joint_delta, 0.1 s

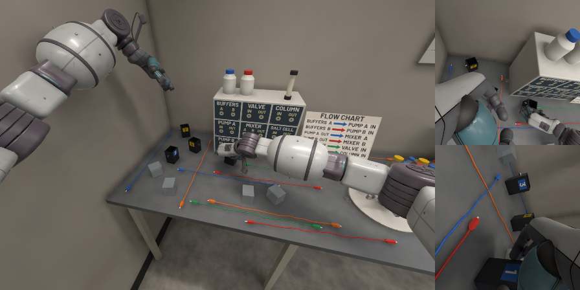R joints 95 40 -83 93 38 -41 -8, 891 -119 863, 58 -28 -76, 42 91 -1, 30, tips 24 23 140, 24 93 138, 9 54 86. L joints 116 27 -58 50 97 -98 43, 890 141 1229, -54 -57 -61, -80 12 59, 6, tips 24 -39 133, 27 -77 135, 8 -54 93. Torso joints 442. Base. Camera 223 -6 1413, 81 -6 -58, -7 -100 0

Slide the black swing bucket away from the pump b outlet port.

R500501501502499499501485t500510497i502489496m500500496 L500500500500500500500501t500500500i500500500m500500500 B500500500
